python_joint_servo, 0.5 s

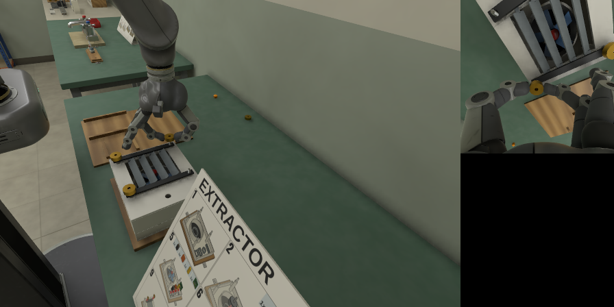R joints 46 19 24 133 -23 35 -164, 407 -152 106, 0 1 -100, -82 58 0, 22, tips 0 -25 158, 30 105 171, 0 20 160, -30 106 171. Torso joints 823. Base. Camera 195 -686 511, 49 61 -63, 80 -59 5
arm.servo_j([0.799, 0.333, 0.413, 2.330, -0.405, 0.603, -2.870])
arm.gripper.move(0.022)
arm.move_thumb(0.000, -0.025, 0.158)
arm.move_index(0.030, 0.105, 0.171)
arm.move_middle(0.000, 0.020, 0.160)
arm.move_ring(-0.030, 0.106, 0.171)
torso.move(0.823)
base.move(0.000, 0.000, 0.000)

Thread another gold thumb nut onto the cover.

arm.servo_j([0.824, 0.359, 0.442, 2.333, -0.446, 0.582, -2.822])
arm.gripper.move(0.007)
arm.move_thumb(0.000, -0.023, 0.157)
arm.move_middle(0.000, 0.016, 0.158)
arm.move_ring(-0.030, 0.106, 0.170)
